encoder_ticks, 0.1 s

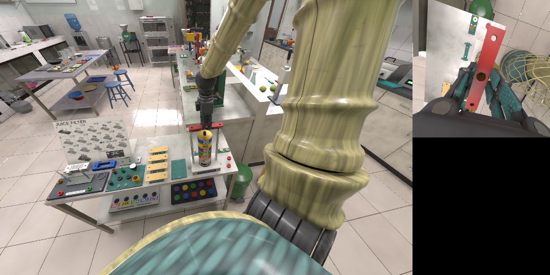R joints 163 19 -16 125 -22 -36 -63, 545 -425 352, -1 0 -100, -87 50 1, 30. Torso joints 711. Base. Head -41 44. Camera 113 -54 803, 55 -47 -69, -65 -76 0
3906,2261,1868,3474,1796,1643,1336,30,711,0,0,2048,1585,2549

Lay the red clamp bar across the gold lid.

3907,2257,1872,3481,1797,1647,1340,0,711,0,0,2048,1585,2549
